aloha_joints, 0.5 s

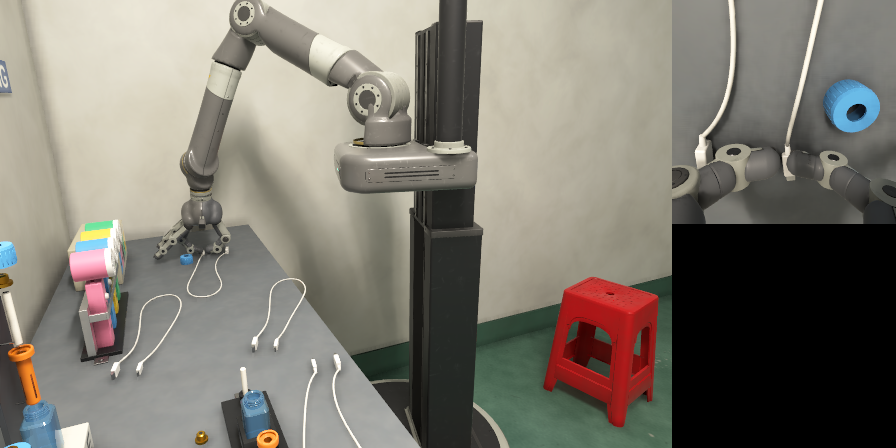R joints 33 54 15 108 123 -23 -148, 553 -220 9, 10 -16 -98, 99 15 8, 5, tips 0 -16 158, 30 125 157, 0 12 160, -30 125 157. Torso joints 829. Base. Camera 234 1105 462, -6 -96 -28, -100 7 -4
[0.576, 0.937, 0.254, 1.892, 2.148, -0.401, -2.577, 0.03, 0.000, -0.016, 0.158, 0.030, 0.125, 0.157, 0.000, 0.012, 0.160, -0.030, 0.125, 0.157, 0.829, 0.000, 0.000, 0.000]

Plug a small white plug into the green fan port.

[0.554, 0.949, 0.251, 1.887, 2.151, -0.413, -2.555, 0.04, 0.000, -0.016, 0.159, 0.030, 0.125, 0.157, 0.000, 0.013, 0.161, -0.030, 0.125, 0.157, 0.829, 0.000, 0.000, 0.000]
